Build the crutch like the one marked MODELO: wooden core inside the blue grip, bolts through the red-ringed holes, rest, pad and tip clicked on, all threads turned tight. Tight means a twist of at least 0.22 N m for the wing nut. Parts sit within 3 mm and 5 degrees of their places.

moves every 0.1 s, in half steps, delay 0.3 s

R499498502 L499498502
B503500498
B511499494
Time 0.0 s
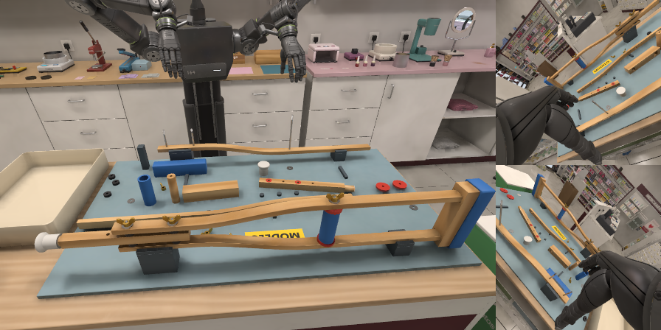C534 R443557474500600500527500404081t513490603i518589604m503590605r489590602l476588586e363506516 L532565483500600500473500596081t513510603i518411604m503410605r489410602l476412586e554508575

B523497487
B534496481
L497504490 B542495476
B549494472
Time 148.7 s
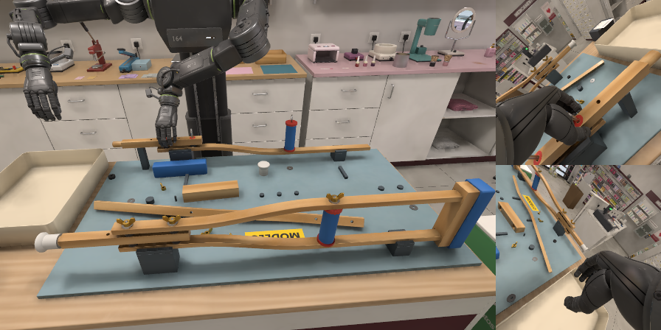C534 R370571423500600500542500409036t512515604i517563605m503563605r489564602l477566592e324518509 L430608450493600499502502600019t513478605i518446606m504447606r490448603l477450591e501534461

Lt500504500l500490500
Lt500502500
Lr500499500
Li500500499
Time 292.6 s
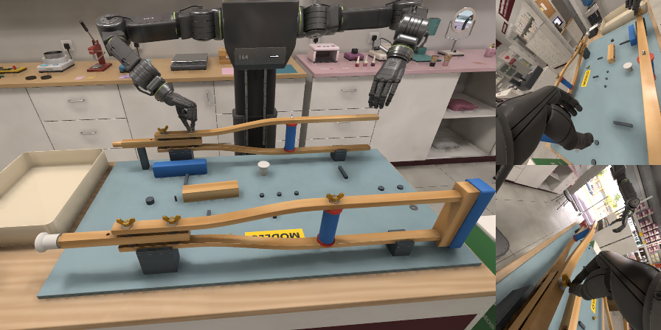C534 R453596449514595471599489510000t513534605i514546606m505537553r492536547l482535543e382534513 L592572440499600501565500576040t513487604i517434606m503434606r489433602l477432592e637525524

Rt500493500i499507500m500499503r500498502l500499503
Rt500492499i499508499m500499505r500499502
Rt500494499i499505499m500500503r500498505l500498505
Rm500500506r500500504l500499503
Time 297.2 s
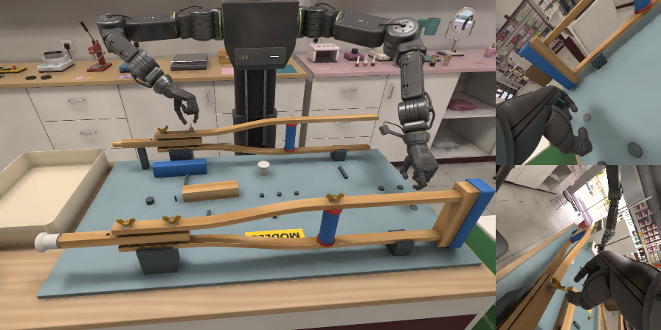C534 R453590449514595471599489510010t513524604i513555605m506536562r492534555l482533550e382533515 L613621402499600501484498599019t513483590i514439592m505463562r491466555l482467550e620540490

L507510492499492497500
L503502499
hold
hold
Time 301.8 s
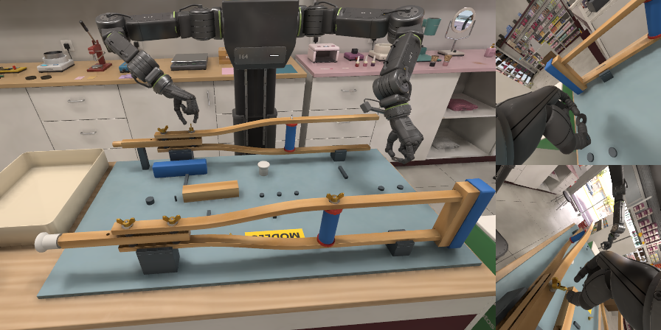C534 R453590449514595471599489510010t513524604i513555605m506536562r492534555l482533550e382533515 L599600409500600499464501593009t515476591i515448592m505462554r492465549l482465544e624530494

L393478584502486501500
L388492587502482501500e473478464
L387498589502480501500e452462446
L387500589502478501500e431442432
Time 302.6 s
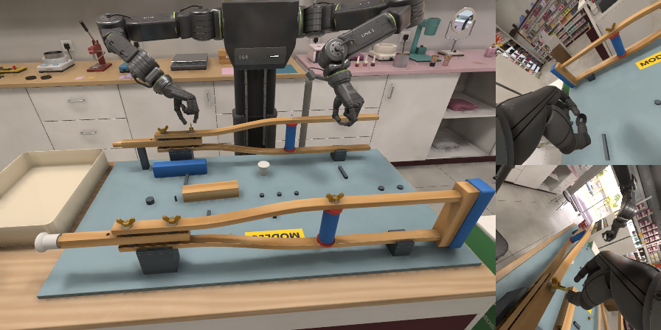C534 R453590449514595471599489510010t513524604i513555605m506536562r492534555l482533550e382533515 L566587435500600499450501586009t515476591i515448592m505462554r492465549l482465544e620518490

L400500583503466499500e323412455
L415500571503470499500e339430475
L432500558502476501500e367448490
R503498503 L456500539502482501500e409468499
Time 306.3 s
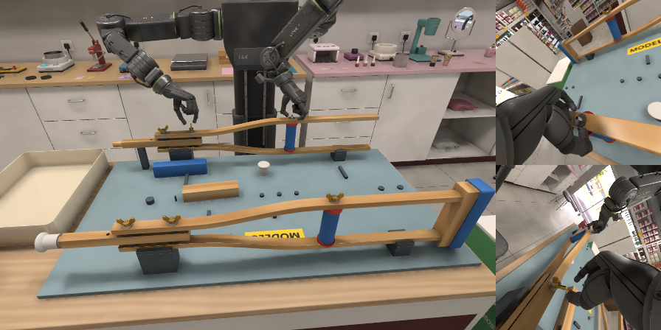C534 R453590449514595471599489510010t513524604i513555605m506536562r492534555l482533550e382533515 L535594459500600500424500565020t514483591i513436591m505464560r492466551l482466547e568495471

L503466503l500500501e496464522
L503476503r500499501l501501501
hold
hold
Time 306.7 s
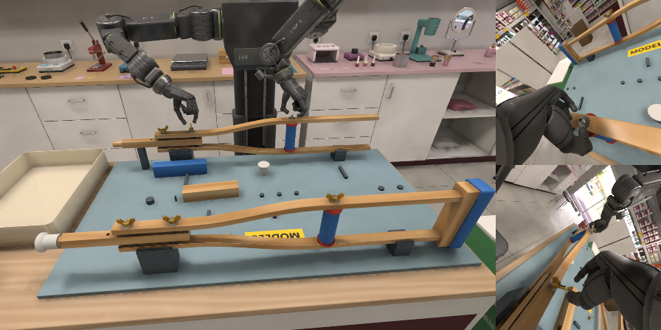C534 R453590449514595471599489510010t513524604i513555605m506536562r492534555l482533550e382533515 L535590459500600500424500565019t514482591i514439591m505464562r492467554l482466549e569493473

hold
hold
hold
L503500503
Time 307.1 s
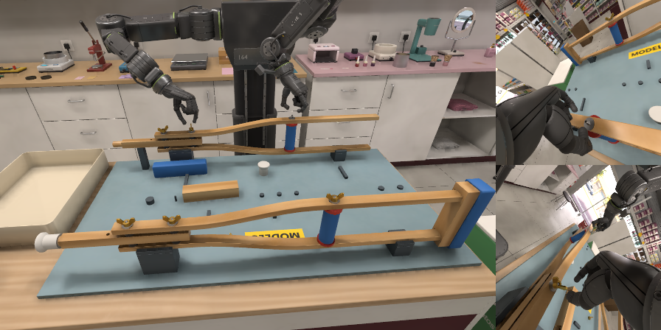C534 R453590449514595471599489510010t513524604i513555605m506536562r492534555l482533550e382533515 L535587459500600500424500565018t514482591i514439591m505464562r492466555l482467550e569489475

L504500501
hold
hold
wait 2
R501476503 L503476503
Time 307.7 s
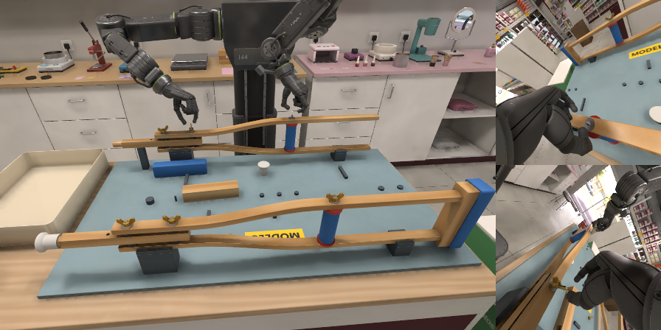C534 R453590449514595471599489510010t513524604i513555605m506536562r492534555l482533550e382533515 L536587458500600500424500565018t514482591i514439591m505464562r492466555l482467550e569489475

R501450503 L503450503
R503420503 L503422503e511436551
R503406503 L501408504e509426563
R503412503 L501412504e510434561
R501428503 L501428504e509450550
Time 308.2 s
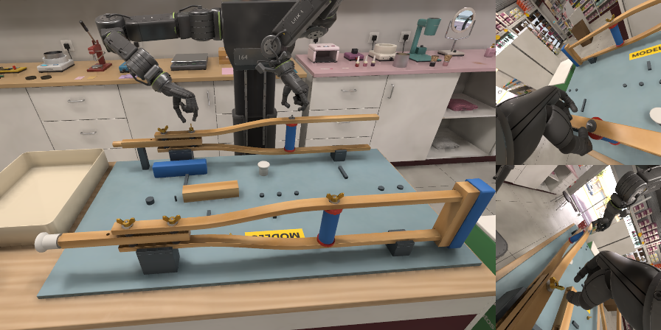C534 R453587449514595471599489510010t513524604i513555605m506536562r492534555l482533550e382533516 L536584458500600500424500565018t514482591i514439591m505464562r492466555l482467550e571487477

R501456503 L501456503e505470532
Le498484516
L502494501
hold
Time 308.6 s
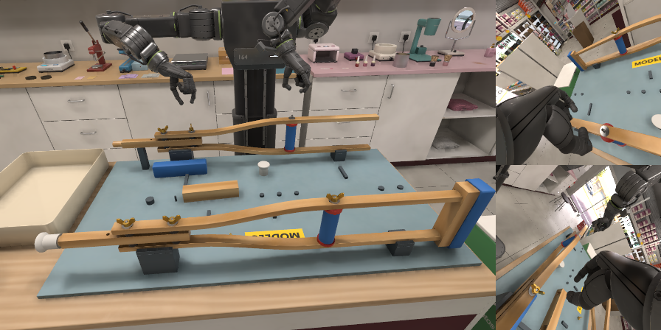C534 R453572449514595471599489510010t513524604i513555605m506536562r492534555l482533550e381531517 L536570459500600500424500565018t514482591i514439591m505464562r492466555l482467550e573476487

hold
hold
hold
hold
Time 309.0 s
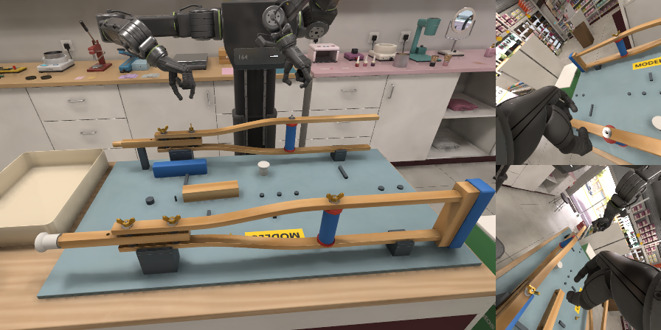C534 R453570449514595471599489510010t513524604i513555605m506536562r492534555l482533550e381531517 L536567458500600500424500565018t514482591i514439591m505464562r492466555l482467550e573474489

R506498502
hold
hold
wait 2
R501504503 L503504503
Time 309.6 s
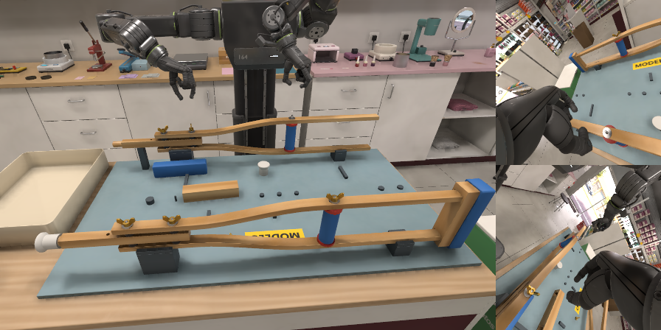C534 R453570449514595471599489510010t513524604i513555605m506536562r492534555l482533550e381531517 L536567458500600500424500565018t514482591i514439591m505464562r492466555l482467550e573474489

R501516503e500518500 L501516503e501520498
R501534503e500536500 L501536503e501538498
R502552501e500552500 L501552503e499554497
R502560501e500556500 L504560501e498558495
R504562501e500554500 L504562501e496558494
R503552503e500552500 L503554503e499554497
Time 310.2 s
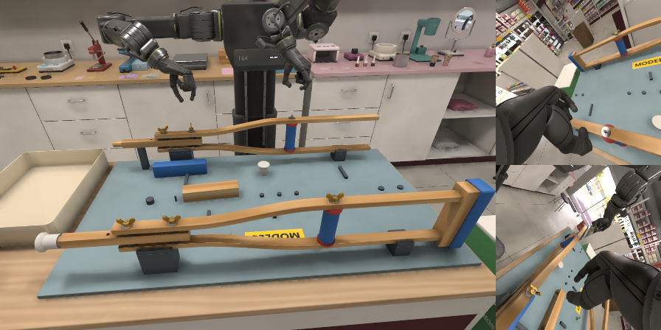C534 R453572449514595471599489510010t513524604i513555605m506536562r492534555l482533550e381533517 L536570459500600500424500565018t514482591i514439591m505464562r492466555l482467550e573476489

R503534503e500548500 L501536503e502544505
hold
L501504503
hold
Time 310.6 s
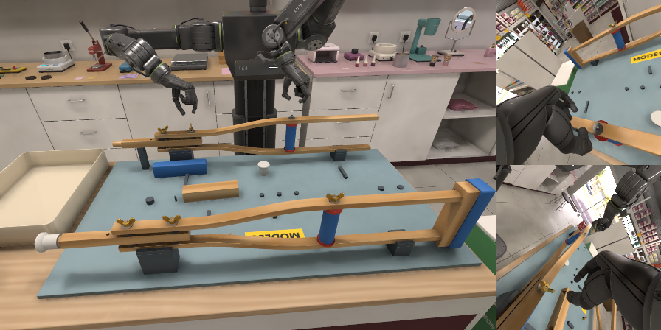C534 R453583449514595471599489510010t513524604i513555605m506536562r492534555l482533550e382542517 L536580458500600500424500565018t514482591i514439591m505464562r492466555l482467550e572486488

hold
hold
hold
R510508484501504498500t500503500i500497500 L510498495500508500500
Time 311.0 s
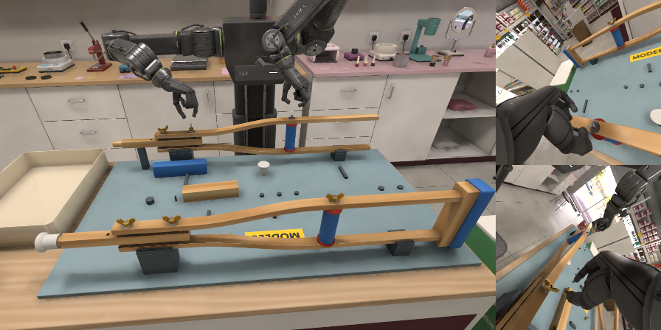C534 R453585449514595471599489510010t513524604i513555605m506536562r492534555l482533550e382546517 L536582459500600500424500565018t514482591i514439591m505464562r492466555l482467550e573489489

R520518463501508498500t501514496i502486495m500500498r500500499l500500499 L520496486500518500500
R532532435501514496500t500505499i500495499m499500500r500499500l501500500 L533494474500528500500
R542542413501518496500t499497501i499503501l500500501 L543492464500538500500
R550548399502522494500t499493502m500500501r500500501l500500501 L549490458499544502500
R552552393503526492500i499505501 L550490456499548502500
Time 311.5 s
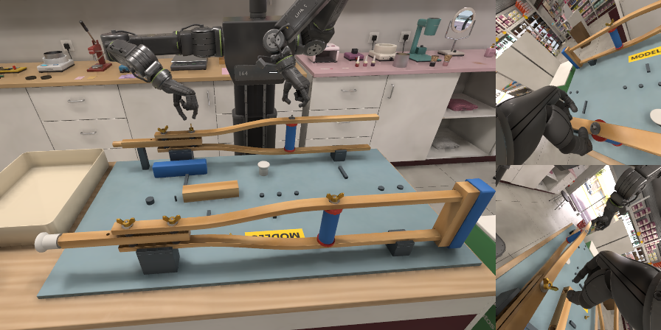C534 R454586446514595471599488508003t513528604i514550604m506536562r492534555l482533550e382546514 L537582458500600500427500568018t514482591i514439591m505464562r492466555l482467550e575489489

R550550397503534491500e545500412 L552488457498548499500e599534521
R545546406503540491500e543496424 L552488457498548499500e610554519
R536538417503544491500e538492437 L550488461498548499500e620572520
R534532431504546489500 L551490465499548502500e618584526
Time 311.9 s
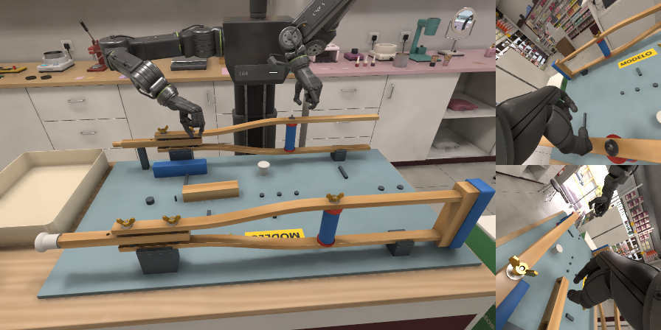C534 R461594430514595472599485497006t513526604i513552605m505537563r492534556l482533550e387549499 L544581450499600501445499584018t514482591i514439591m505464562r492466555l482467550e588491492

R531526439503546486500 L550490474500548500500e611588534
R527524444505548487500 L549490482498548499500e600590541
R524524445505548487500 L548490490498550499500e591590548
R524524447505548487500 L549488494497550501500e579586552
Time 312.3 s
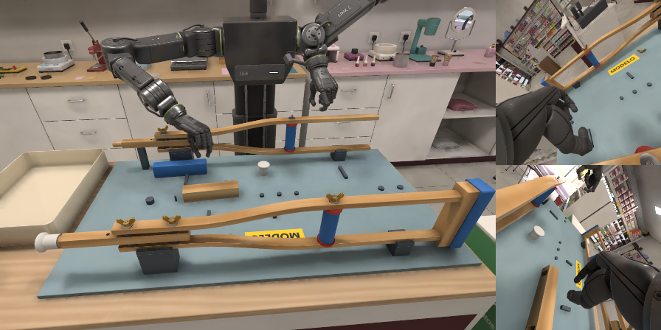C534 R468601415513595472594480473007t513525604i513553605m505537563r492534556l482533550e394548488 L552579443500600500471499596018t514482591i514439591m505464562r492466555l482467550e607501496

R524524451505546487500 L548488498499550502500e564574553
R523522453505546487500 L549488501500548500500e550554555
R520520456505546487500 L545488504498548499500
R518518457505548487500 L543488509498548499500
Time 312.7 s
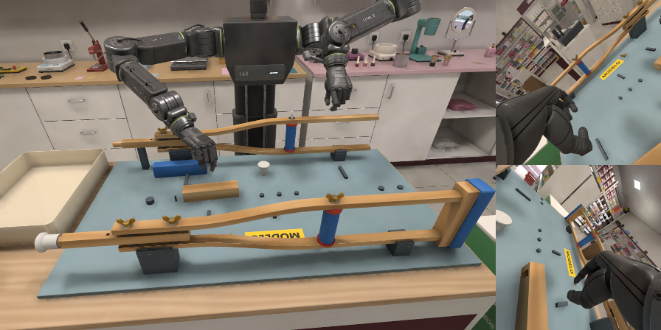C534 R472606405512595472581474448007t513525604i513553605m505537563r492534556l482533550e399547480 L560577440500600500500500600018t514482591i514439591m505464562r492466555l482467550e623516504

R516516461505548487500 L543488518498550499500
R516514463505548487500 L544488527500550500500
R515514465505548487500 L543488535500550500500
R514514467505548487500 L543488541500550500500
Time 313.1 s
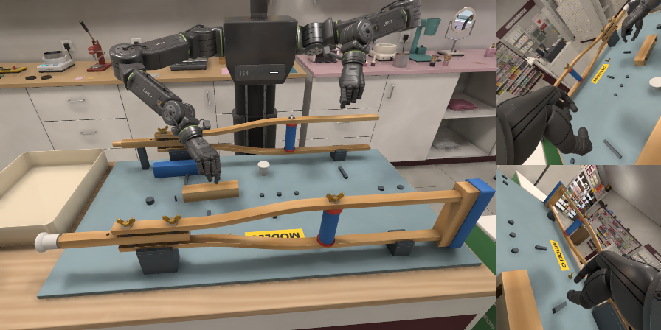C534 R476610397512595473563471428007t513525604i513553605m505537563r492534556l482533550e404553476 L568576440500600500528500596018t514482591i514439591m505464562r492466555l482467550e631525513

R511514470504548489500 L542488543500550500500
R512514472506548489500 L541490545500550500500
R512512472507546488500 L538490542500546500500
R512512472507546488500 L535490538500542500500
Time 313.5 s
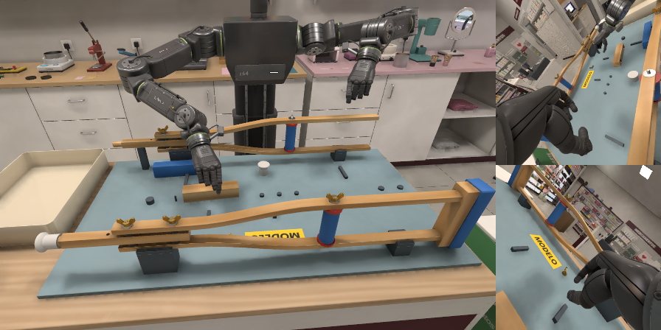C534 R479613391512596473538471412007t513525604i513553605m505537563r492534556l482533550e410561473 L576574445499600500554500584018t514482591i514439591m505464562r492466555l482467550e636532523

R512512472505546487500e549518475 L529490532501536498500
R512514472504546489500 L521494525501528498500
R512512472504546489500 L512496515
R512512472507546488500
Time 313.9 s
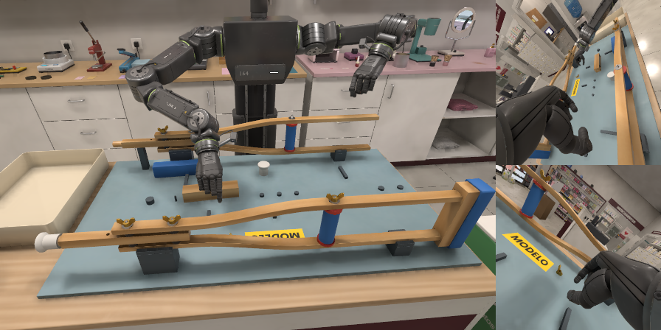C534 R481615385511596474511473404007t513525604i513553605m505537563r492534556l482533550e417567469 L583572452499600500575501566018t514482591i514439591m505464562r492466555l482467550e638538530

R512512472507546488500 L499498504500502500500
R512512472507546488500
R511512474506546489500
R511512474506546489500
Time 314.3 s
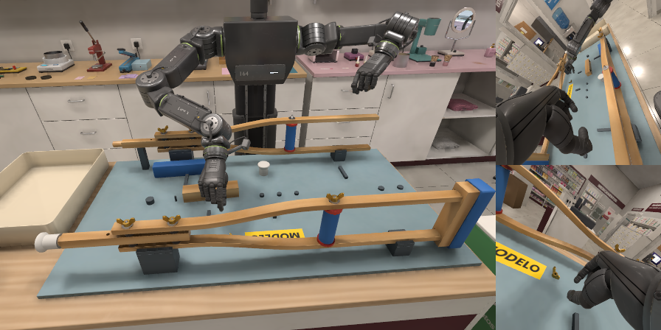C534 R483618380511596474483476404007t513525604i513553605m505537563r492534556l482533550e426570465 L586571454500600500582500557018t514482591i514439591m505464562r492466555l482467550e638540532

R511514474506546489500
R512512472505546487500
R510512474504544489500
R509510476504540489500
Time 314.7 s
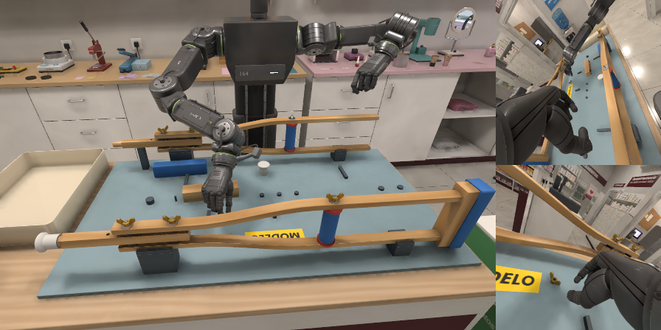C534 R485620375511596475456482412007t513525604i513553605m505537563r492534556l482533550e437572462 L586571454500600500583500556018t514482591i514439591m505464562r492466555l482467550e638540532

R507508481505532493500
R505504487502524494500
R502502494501514496500
hold
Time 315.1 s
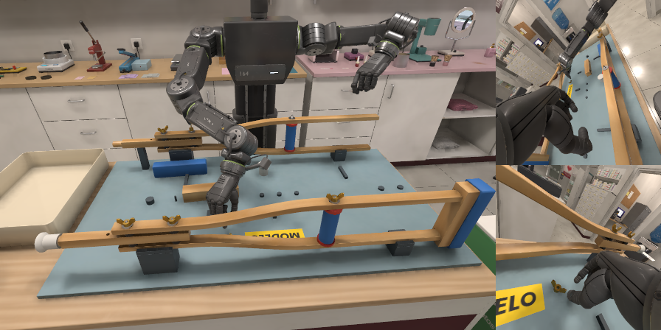C534 R487622370512596476434489426007t513525604i513553605m505537563r492534556l482533550e451573459 L586571454500600500583500556018t514482591i514439591m505464562r492466555l482467550e638540532

hold
hold
hold
hold
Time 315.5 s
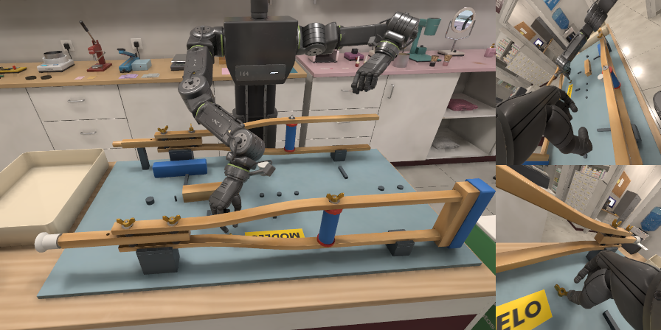C534 R488623368512596476426492433007t513525604i513553605m505537563r492534556l482533550e459572459 L586571454500600500583500556018t514482591i514439591m505464562r492466555l482467550e638540532

hold
R497498503
R494498504 L495498502
R492498504
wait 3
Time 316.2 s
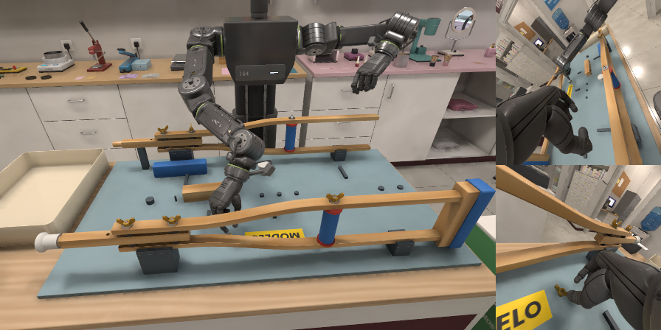C534 R488623368512596476426492433007t513525604i513553605m505537563r492534556l482533550e459572459 L586571454500600500583500556018t514482591i514439591m505464562r492466555l482467550e638540532

R499512504
R501524504
R501532504
R501528504
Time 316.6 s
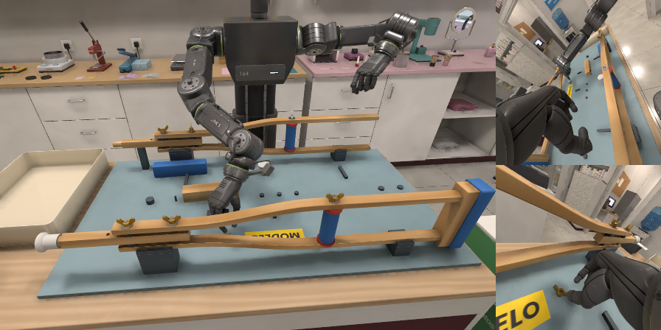C534 R488623368512596476426492433007t513525604i513553605m505537563r492534556l482533550e458572459 L586571454500600500583500556018t514482591i514439591m505464562r492466555l482467550e638540531

R501524504
R499520504
hold
hold
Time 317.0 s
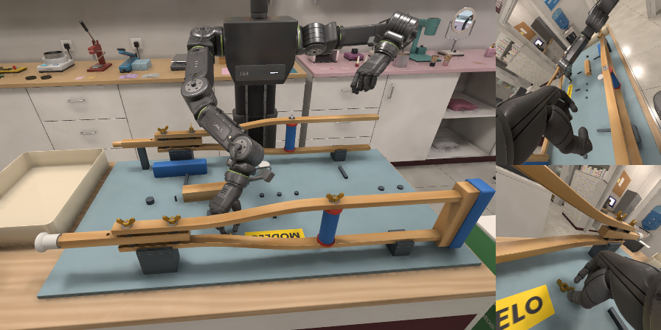C534 R488628369512596476426492433007t513525604i513553605m505537563r492534556l482533550e461573459 L586571454500600500583500556018t514482591i514439591m505464562r492466555l482467550e638540531

hold
Rt500502500i500498500
Rt500505500i500496500
hold
Rt500504500i500496500
Rt500504500i501496500
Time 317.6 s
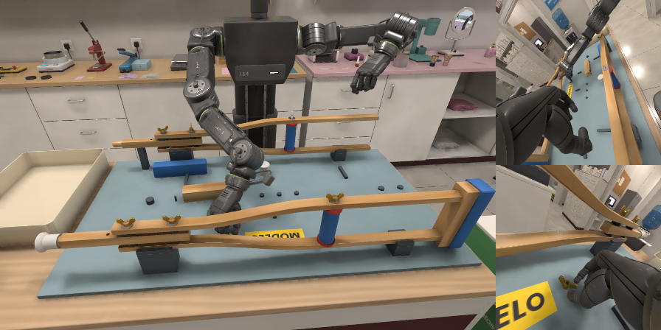C534 R488631369512596476426492433007t513525604i513553605m505537563r492534556l482533550e462574460 L586571454500600500583500556018t514482591i514439591m505464562r492466555l482467550e638540531

Rt500504500i501496500
Rt500504500i501495500
Rt500504500
Rt500502499i500498499
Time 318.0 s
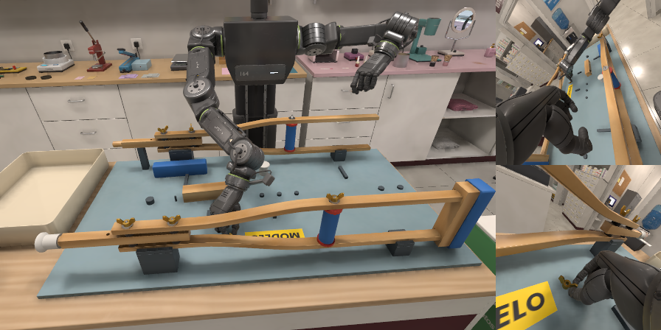C534 R488631369512596476426492433000t513531604i513548605m505536562r492534556l482533550e462574460 L586571454500600500583500556018t514482591i514439591m505464562r492466555l482467550e638540531

Rt501506497i501494497m500500498r500500498l500500498
Rt501508496i501491496m500500497l501500498
Rt501508497i501492497r500500497
Rm500500497l501500498
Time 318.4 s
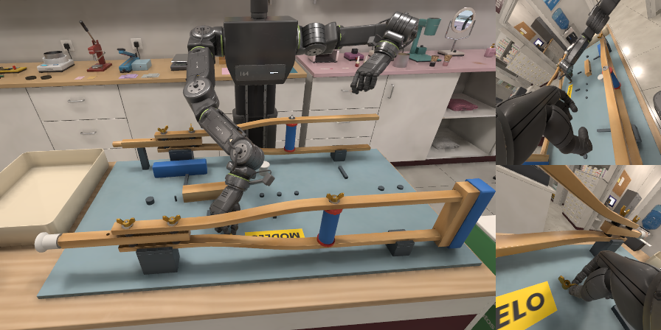C534 R488630369512596476426492433000t513533605i514546606m505536562r492534556l482533550e462574460 L586571454500600500583500556018t514482591i514439591m505464562r492466555l482467550e638540531

Rr500500498 L497498503
Rm500500497r500500498l500500498
hold
Rm500500497r500500498l500500498
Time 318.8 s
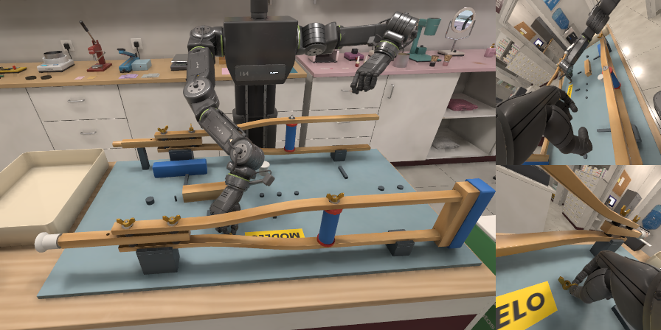C534 R488631369512596476426492433000t513534604i514545605m505537559r492534553l483533548e462574460 L586571454500600500583500556018t514482591i514439591m505464562r492466555l482467550e638540531

R497492503
R497480503m500500498r500500498l500501498
R498466506500498500500e481484493
R501458509m500501498r500501498
R504450518500492500500
R512440532500486500500
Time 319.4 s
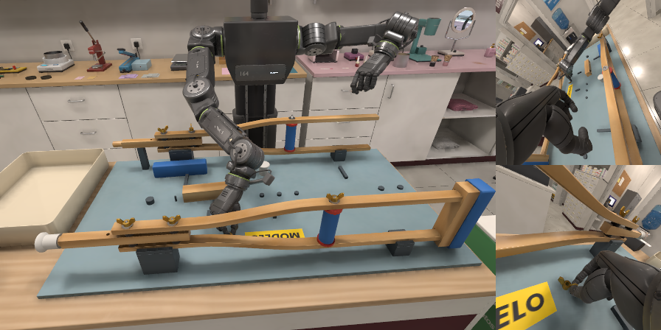C534 R488630369512596476426492433000t513534604i514545605m505537555r492533550l482533545e462574460 L586571454500600500583500556018t514482591i514439591m505464562r492466555l482467550e638540531

R519422547500478500500r499501499l500501499
R525404560500474500500e424468498
R528392568501470498500e426446494
R531386573501468498500e431418492
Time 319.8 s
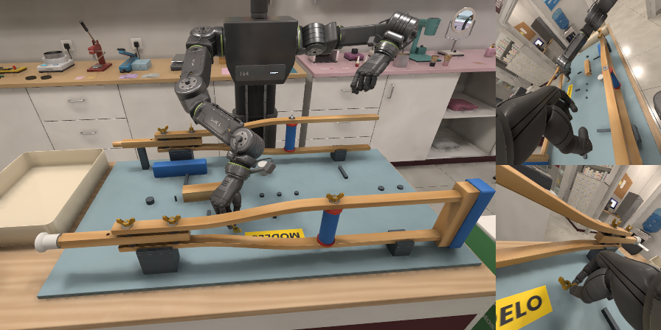C534 R489622371512596476428492431000t513534604i514545605m505538553r492534548l482534544e455572459 L586571454500600500583500556018t514482591i514439591m505464562r492466555l482467550e638540531

R532386576501466498500e439400493
R533388578502464501500e448398498
R536398583502462501500e457396501
R541414592502458501500e461400509
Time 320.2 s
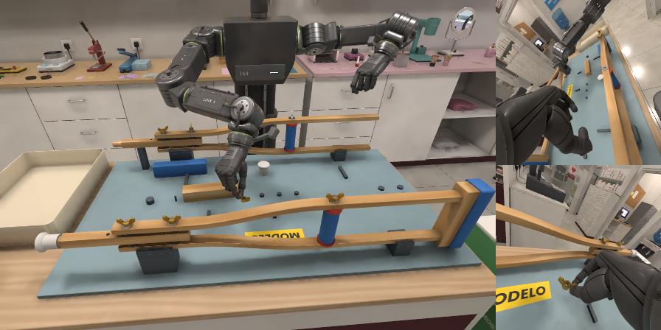C534 R494605381516596478441492420000t513534604i514545605m505538553r491535547l482535543e441564458 L585571454500600500583500556018t514482591i514439591m505464562r492466555l482467550e638540531

R545438599503454499500e470400512
R545466604503452499500e473412516
R546486606503452499500e481422517
R546494606502452501500e486442514
